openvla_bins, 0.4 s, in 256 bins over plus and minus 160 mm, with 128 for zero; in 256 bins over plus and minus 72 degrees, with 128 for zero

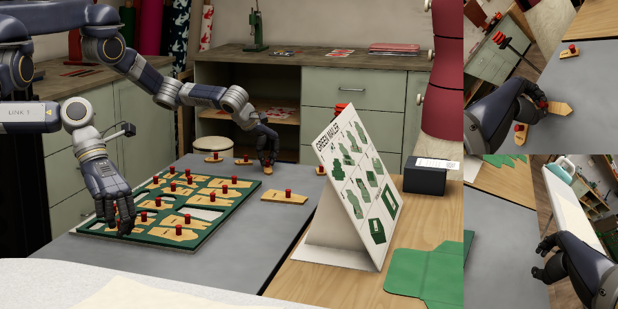R -229 144 1267, 1 96 29, 63 22 -74, 30, tips 15 24 124, 24 69 125, 6 69 125, -10 40 66, -22 39 60. L 108 22 1963, 1 96 29, -80 18 -58, 8, tips 15 -35 124, 24 -60 125, 6 -56 125, -10 -40 66, -21 -39 59. Base. Camera 612, -1 -96 -29

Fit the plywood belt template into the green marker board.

128 128 128 128 128 128 81 128 128 128 128 128 128 128 128 128 128 128 128 128 128 128 123 122 122 128 134 130 0 128 127 128 128 129 128 128 129 128 128 127 126 128 128 126 128 128 128
